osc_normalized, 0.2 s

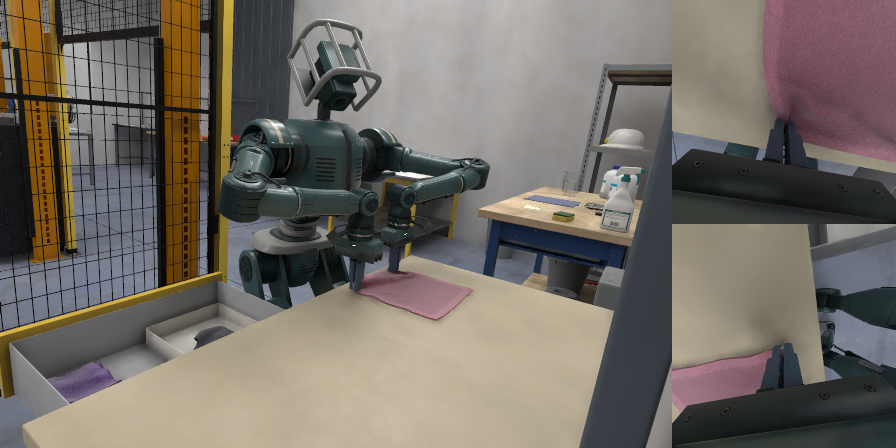R 335 -111 179, 1 1 -100, -98 -21 -1, 3. L 291 83 174, 0 0 -100, 21 -98 0, 4. Base. Camera 1024 -820 568, -72 65 -24, 66 75 8

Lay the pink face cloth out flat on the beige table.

[0.000, 0.000, 0.000, 0.000, 0.000, 0.000, 0.99, 0.001, 0.000, -0.008, 0.000, 0.000, 0.000, 1.00, 0.000, 0.000, 0.000]
